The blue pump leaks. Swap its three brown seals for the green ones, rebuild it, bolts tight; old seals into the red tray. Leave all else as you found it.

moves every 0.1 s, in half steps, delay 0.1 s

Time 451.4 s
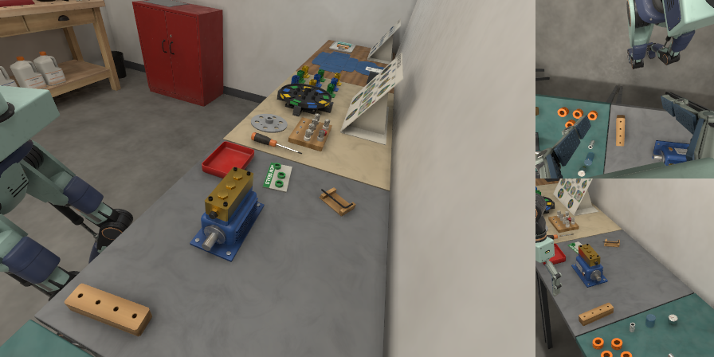C540 R387573324500600499499501600138e340459385

hold
B502501498
B506505494
B511511489
B517516484
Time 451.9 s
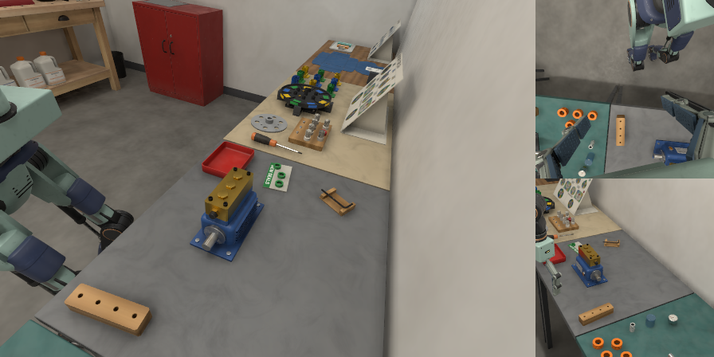C540 R388573324500600500500500600138e341459385

B523520479
B528524474
B532528470
B534531467
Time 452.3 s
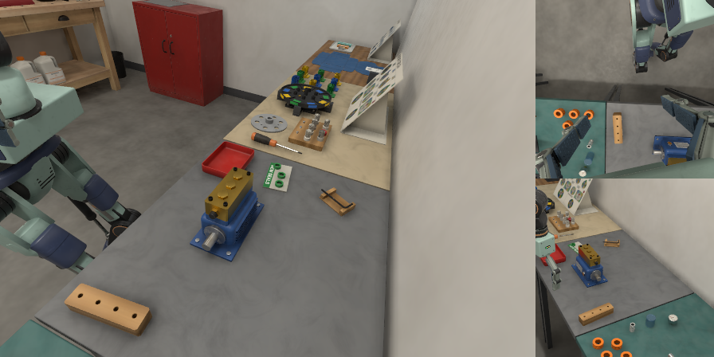C540 R394573330500600500507500600138e350459393

B537533465
B539534463
B540534462
B540534462
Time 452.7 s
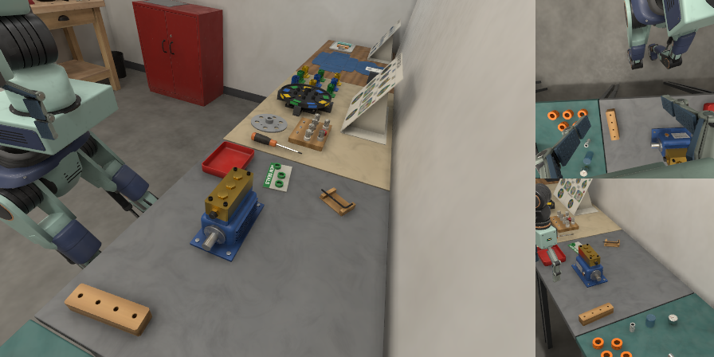C540 R403573338500600499518501598138e367459405

B539534463
B537533465
B535531467
B532528469
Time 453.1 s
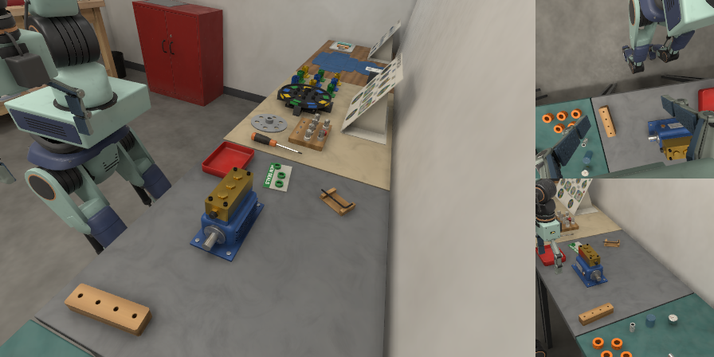C540 R414573344500600499529501596138e385459415

B528524473
B522519479
B517515484
B511510489
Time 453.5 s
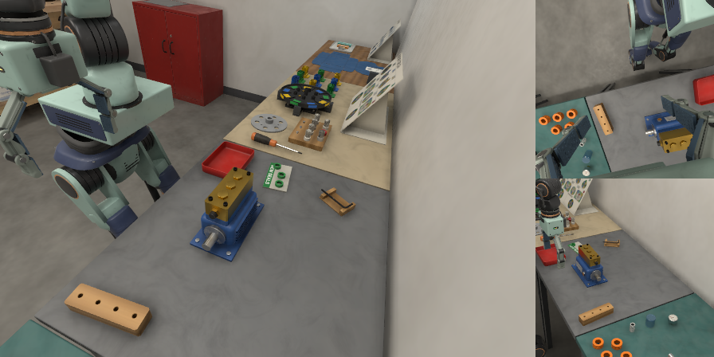C540 R422573348500600499536501593138e399459421

B505505494
hold
hold
hold
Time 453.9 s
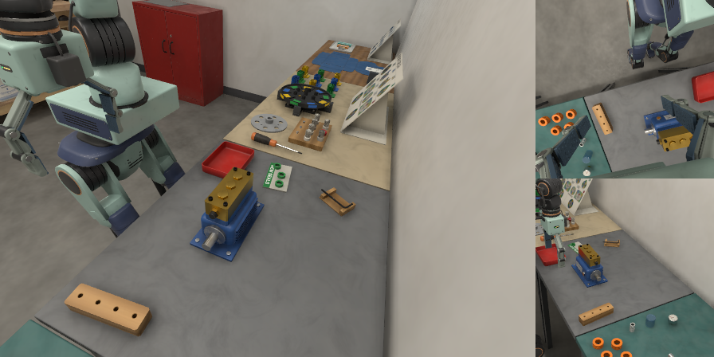C540 R423573348500600499537501593138e403459423

hold
R500494500
R502488502500498500500
R518484505500490500500
R541486509500480500500
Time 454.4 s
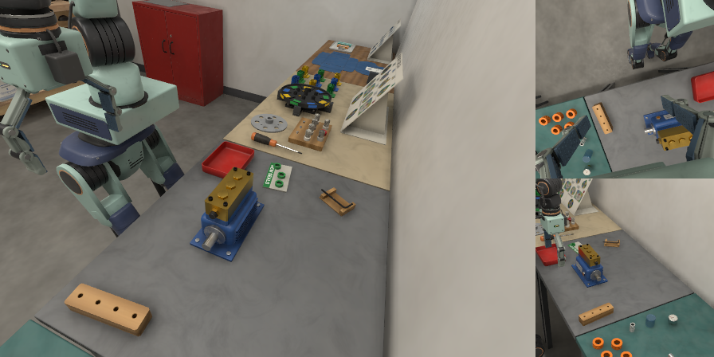C540 R423572348500600499537501593138e402459423

R571500517500464500500
R594516525500450500460
R608528528500442500460
R612530530500440500460
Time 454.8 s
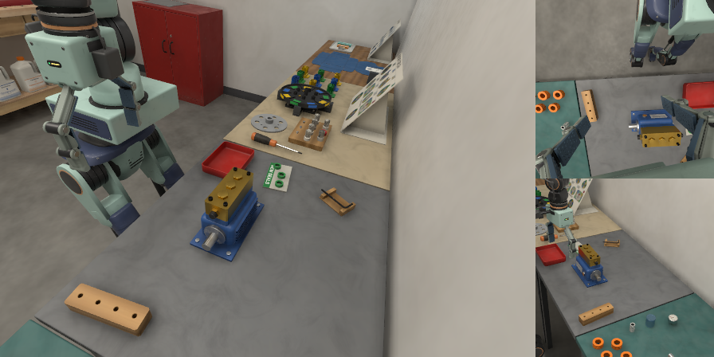C540 R434571351500600499517501599138e405459423

R617530532502438498460
R616530530502438498460
R612530530500440498460
R614530530500438498460
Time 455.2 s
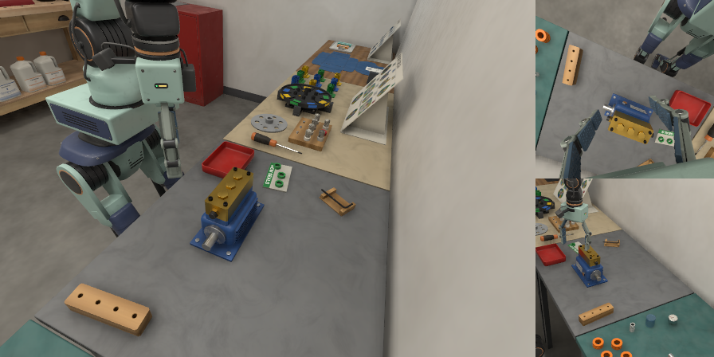C540 R462578358499600500466500594093e417461418

R614528530500438498460
R616530530502440498472
R614530530502440498500
R614530528500440498500
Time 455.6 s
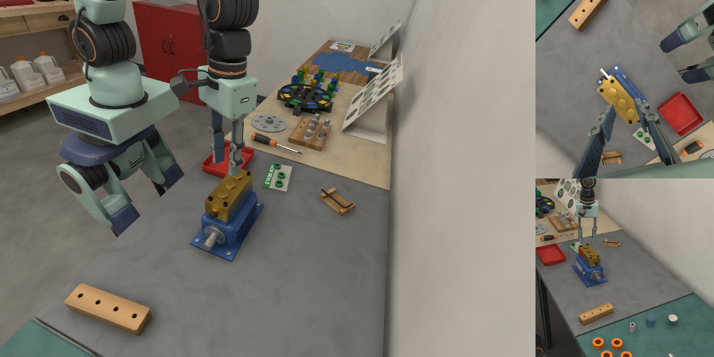C540 R484584364499600500431500572043e432466413

R612532528500440498500
R612538530500440498500
R612546528500442496500
R608552524500444496500
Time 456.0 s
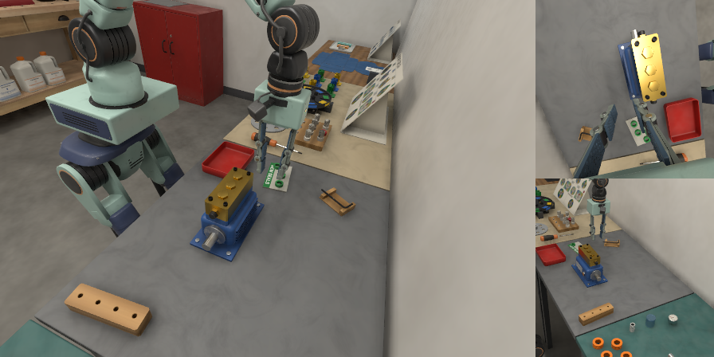C540 R513592372499600500404499529036e449475408

R606554524500444498500
R606554526500444498500
R606556526500442496500
R606556524500444496500
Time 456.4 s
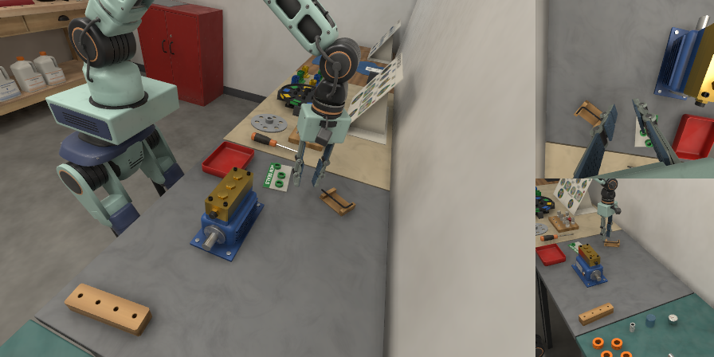C540 R533602377499600500400499492036e465490404

R602554523500446498500
R594550521500452498500
R567542513500464496500
R542532505500476496500
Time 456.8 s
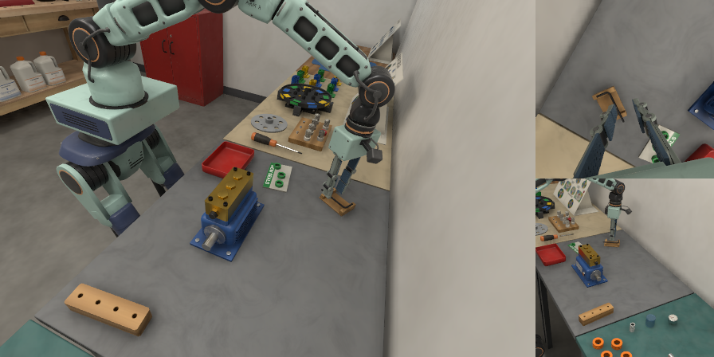C540 R558616384498600500415499448036e479513402

R522514500
R508504499
hold
hold
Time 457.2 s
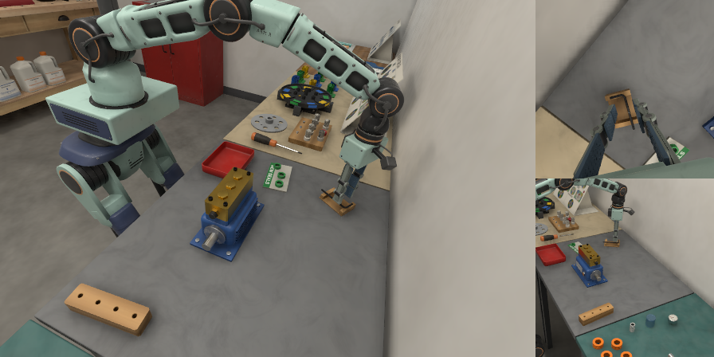C540 R564620385500600500421500439036e483521403

hold
hold
R498514498500500500490
R494530496
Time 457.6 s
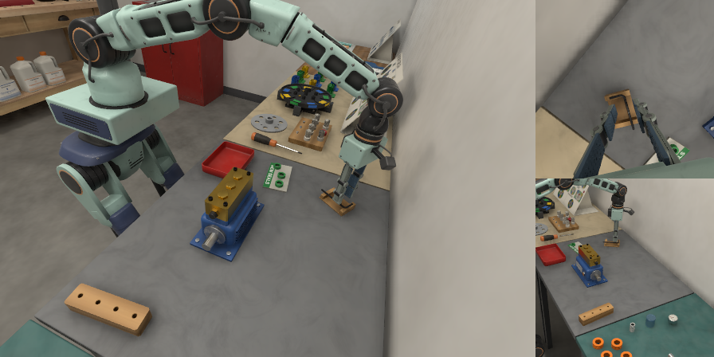C540 R564620385500600500421500439036e483521403

R494538498
R498532500
R500520500
hold
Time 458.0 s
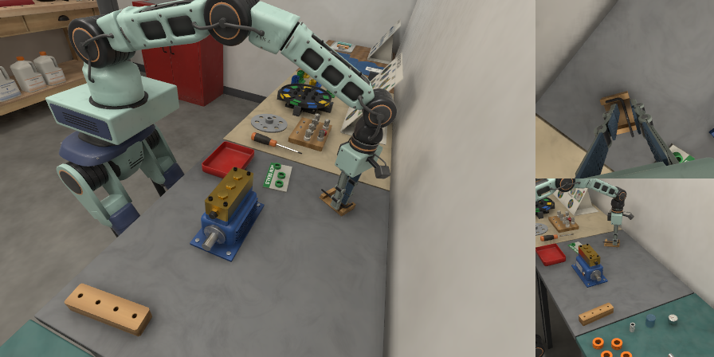C540 R563627384500600500421500439026e484524402

hold
R500498500500500500474
hold
hold
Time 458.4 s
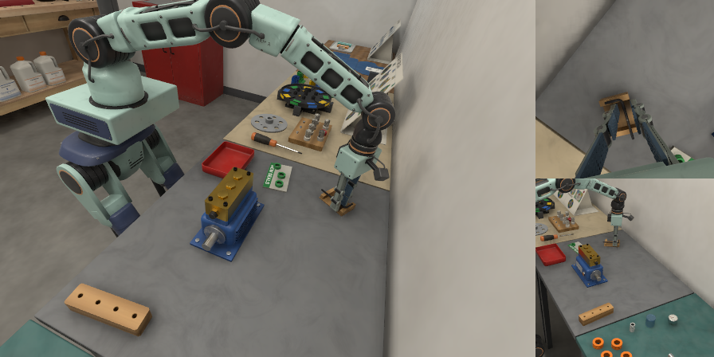C540 R563628384500600500421500439026e484524402

hold
hold
hold
hold
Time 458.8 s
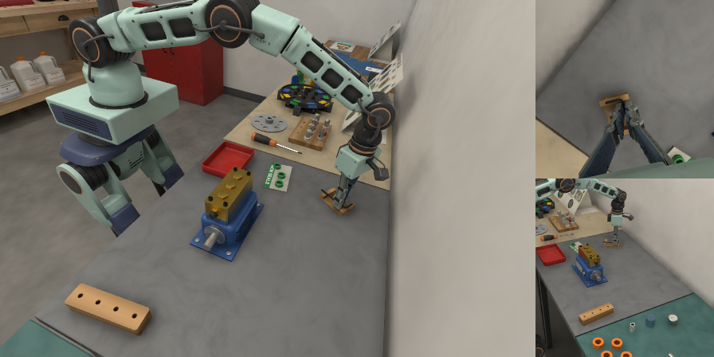C540 R563628384500600500421500439005e484524402

hold
R500484500
R498466500
R486456499500504500500e489458509
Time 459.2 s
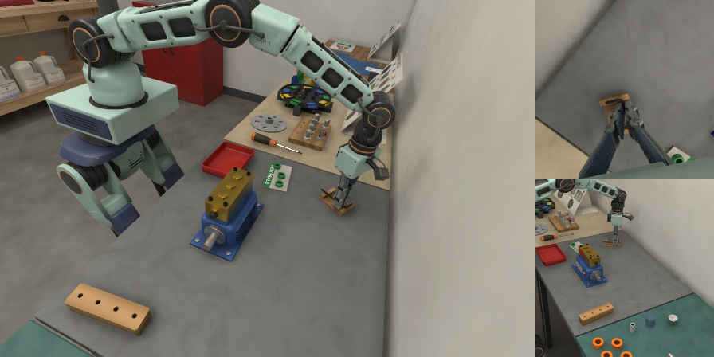C540 R563626384500600500421500439004e483523402

R470454498500510500500e478440508
R450450498500516500500
R431450493500522502500
R421450494500526502500
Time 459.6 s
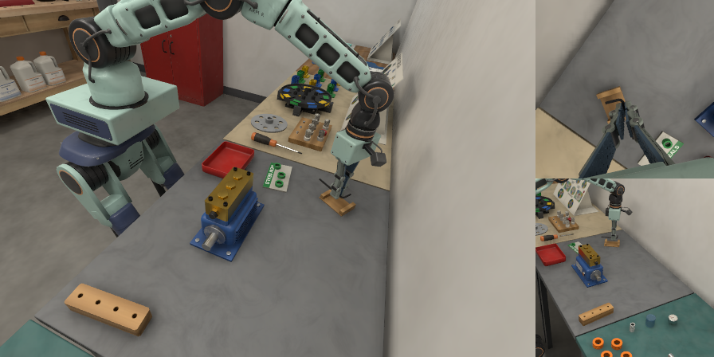C540 R557616384501600500416501445004e478510403

R417450492500528502500
R415448492500528502500
R417450492500528502500
R417452492500526504500
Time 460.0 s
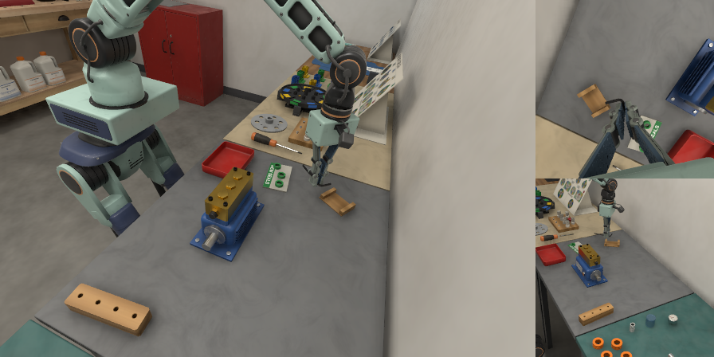C540 R539605382501600500407501464004e465491404

R417452490500526504500
R417452490500528504500
R415458492501528508500
R413472490499530520500
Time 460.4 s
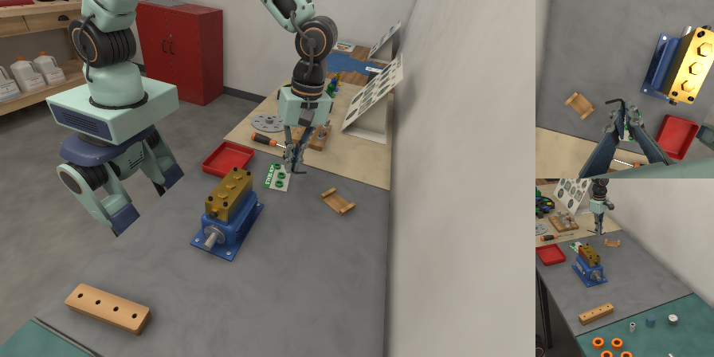C540 R521594380500600499401500484004e451477408

R411484488500532530500
R411494486501532536500
R411498484503530540500
R411502484505530542500e529520488
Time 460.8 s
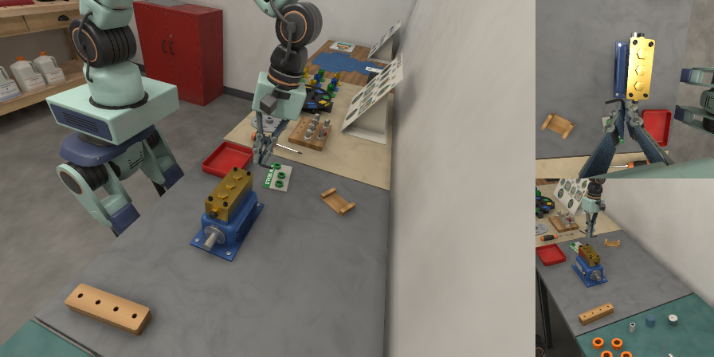C540 R501590378482598501402482507004e446474410

R415504484507530538500e529522482
R423506488508528533500e524524476
R435510489508522527500
R457520491505514520500
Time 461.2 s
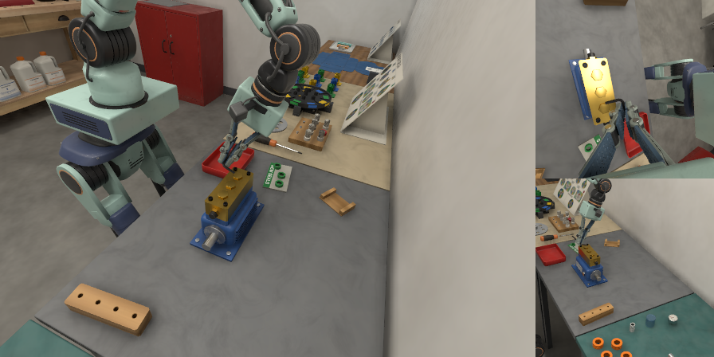C540 R482591375458590513414456527004e451478406

R476524496503508510500
R490516499502504504500
hold
hold
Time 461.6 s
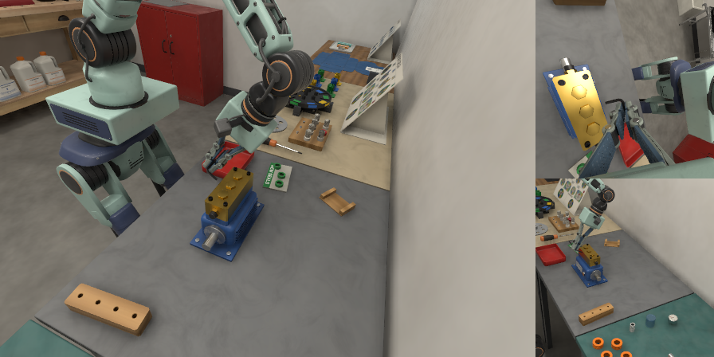C540 R475595374451585520421447532004e454481402

hold
R506514500
R510524499498500498500
R512514497495500488500
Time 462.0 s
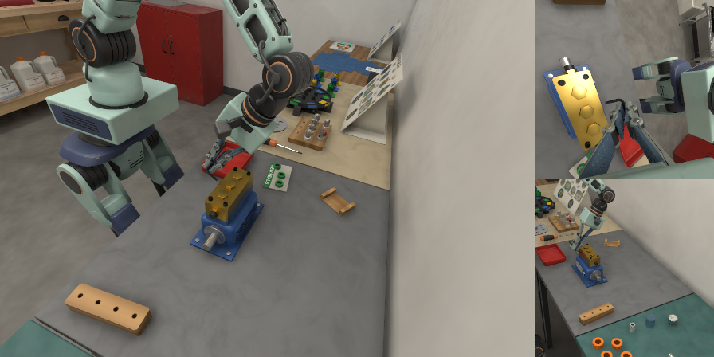C540 R476595374451585520421447531004e455482402

R510496497490500479500
R510488495488500473500
R514488495490500471500
R512490495490500473500
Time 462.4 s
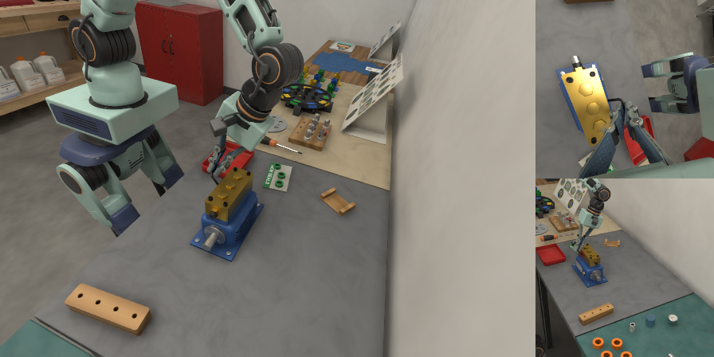C540 R478596373463592514415460534004e449477404

R512490495488498471500
R514492495488498471500
R514494495490500473500
R512496495490500473500
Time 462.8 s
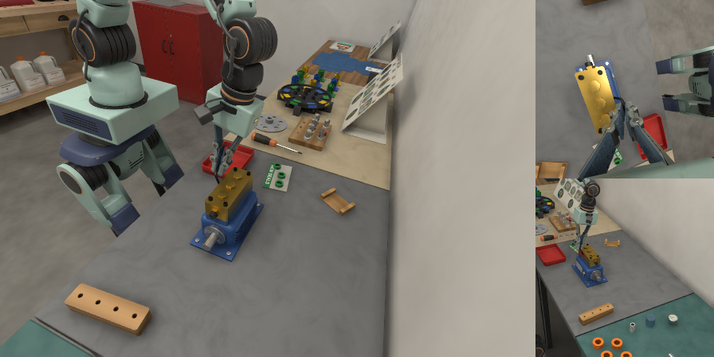C540 R480595372483598506409482536004e438470409

R508494497490500475500
R504488500493500484500
R500484500
R500480500
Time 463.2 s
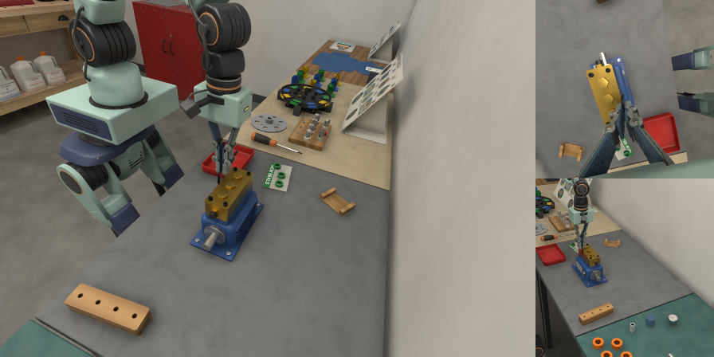C540 R482593372499600500407499537003e430465413

R502478498502504500500
R503480492500518500500
R509484479498538500500
R515490465496566500500
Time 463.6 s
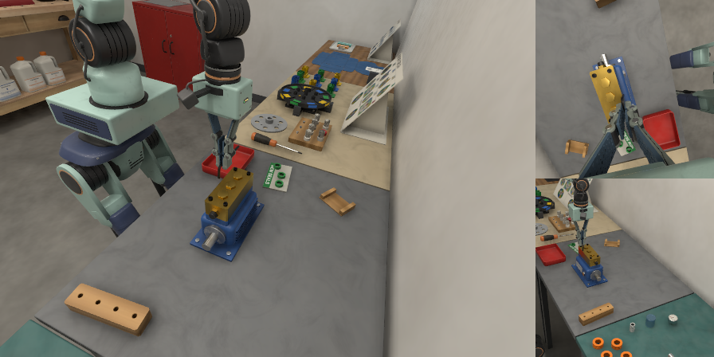C540 R482589371500600500409501542003e427464414

R519498453494592500500
R520504444494602502500
R518504441494606502500
R514504439494608502500e555526490
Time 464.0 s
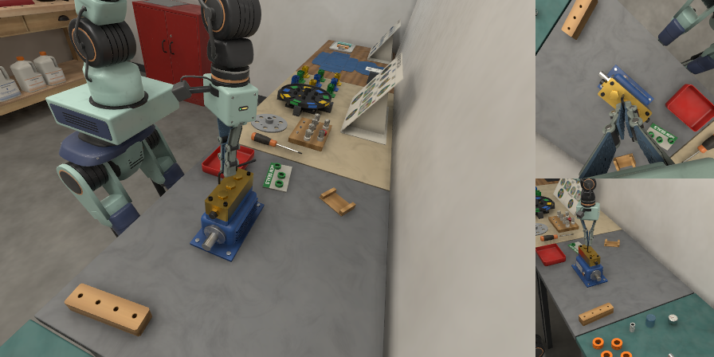C540 R486587361498600497451502587003e434467412

R510502441494604502500
R507502453496582504500
R503500464496560504500
R503500480498532502500
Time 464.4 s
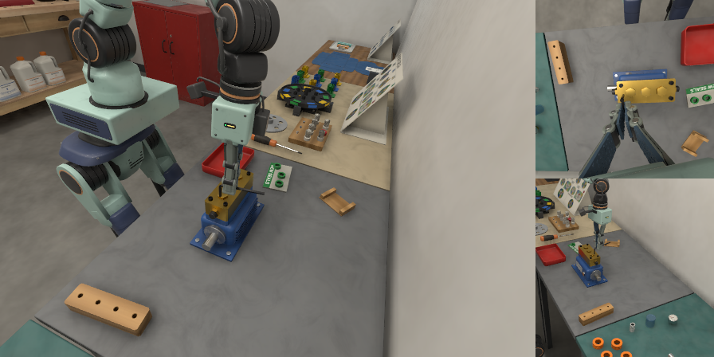C540 R488588349493600497523505597003e445473409

hold
R498500500498500498500
hold
hold
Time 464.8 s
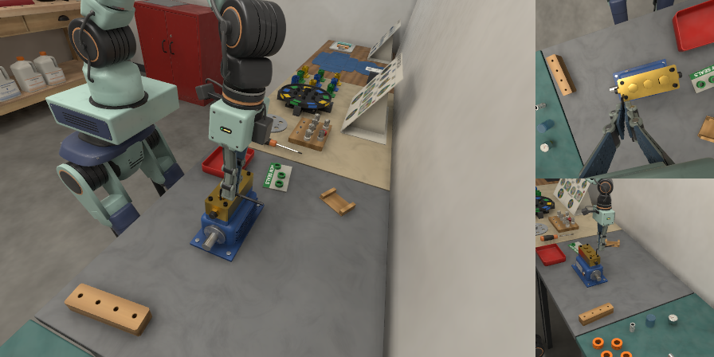C540 R488588346492600497536506593003e447474409

R510504499502500500500
R518508499502500498500
R514510497502500498500
R506510500
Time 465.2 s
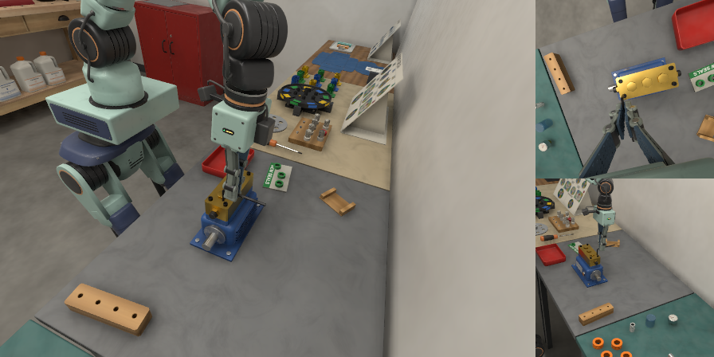C540 R490589346493600497537505593003e448475408

R500510500
R500510500
hold
hold
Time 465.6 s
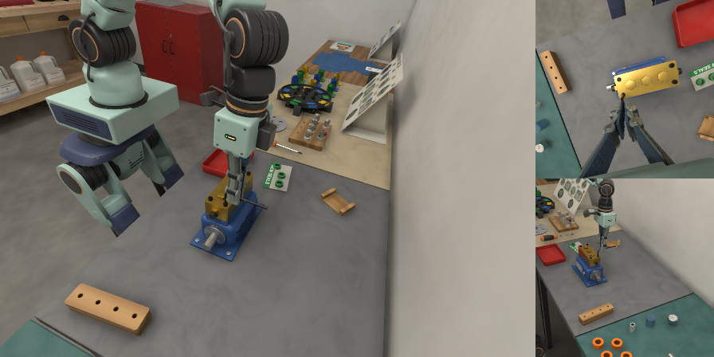C540 R491591346493600498537505593003e449476407

R500502500
hold
R500502502500494500500
R503500508500464500500
R503500514500432498500
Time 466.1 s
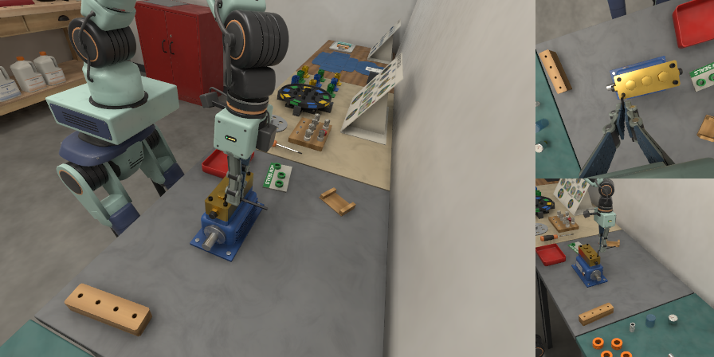C540 R491591346493600498535505594003e449476407

R499500518500408498500
R497500518500398500500
R495500516502404500500
R493500515502418500500
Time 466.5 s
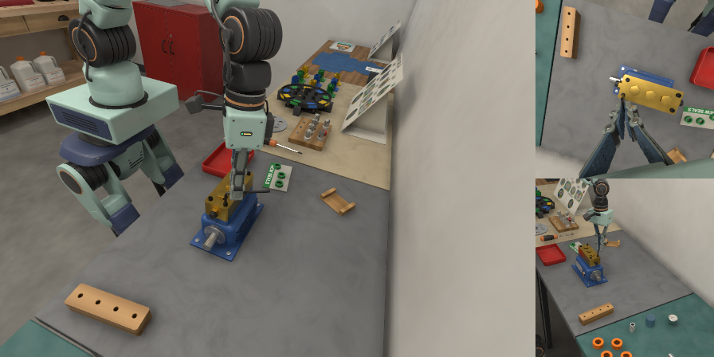C540 R491591349496600494482506598003e443472407

R497496508502456500500
R500492502502494502500
R502490498500506502500
R500492498500506500500
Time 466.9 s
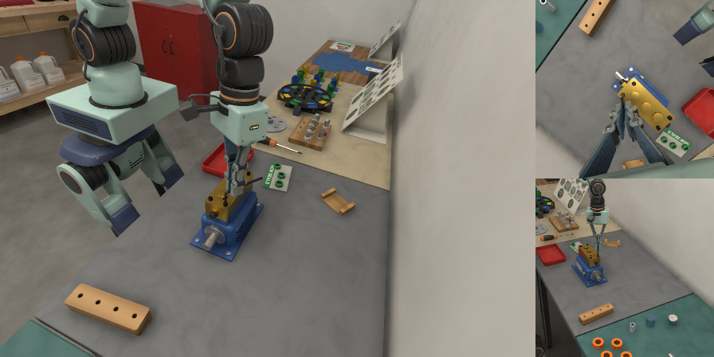C540 R490590352498600493441504580003e439470407

R498488498500516500500
R496486496500534500500
R492492495500558500500
R487498491500580500500
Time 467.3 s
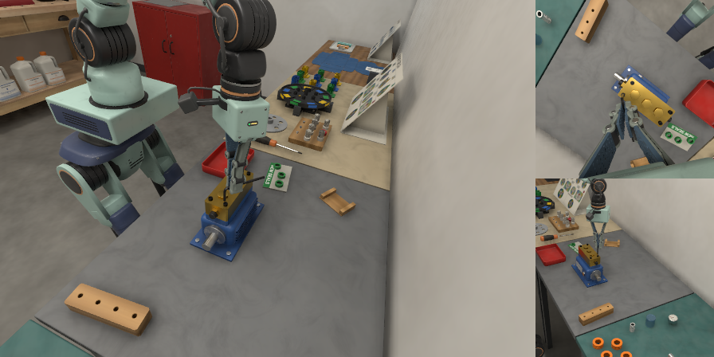C540 R490588351497600494452504588003e439470407

R483502487498588500500
R481502489500586502500e521508509
R481502491500570502500
R487502493500550500500
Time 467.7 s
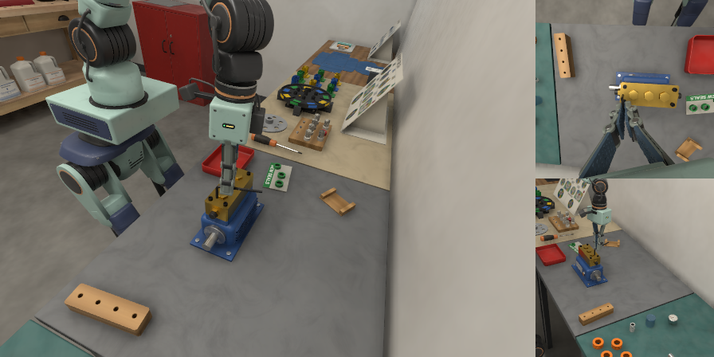C540 R486588349494600496514505599003e442471409

R492502497500528500500
hold
hold
hold
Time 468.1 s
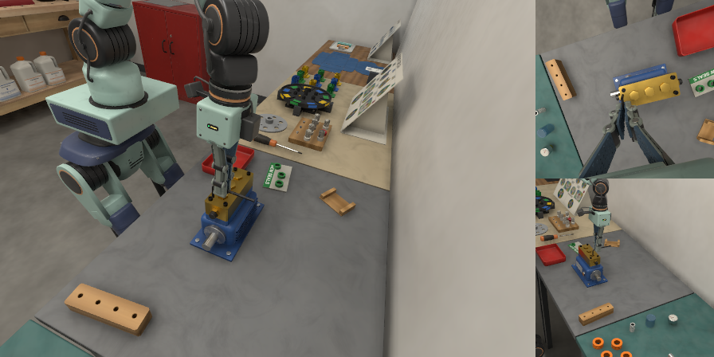C540 R484588348493600498537505593003e443472409

R494502504
R489506509502500498500
R491508509
R496508504
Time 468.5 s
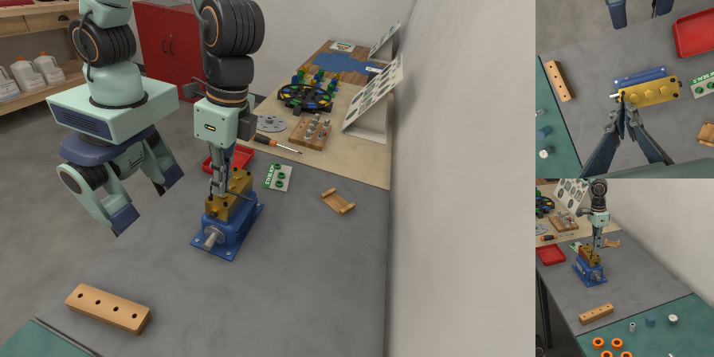C540 R483589349494600498537504593003e442471409

R500510500502500500500
R500512500
hold
R500504500
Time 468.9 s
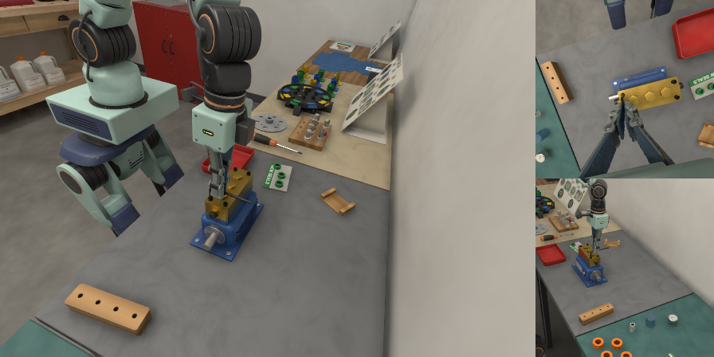C540 R483591350494600499537503593003e443472408

hold
hold
R502500506500464500500
R503500514500426500500
R501500518500408498500
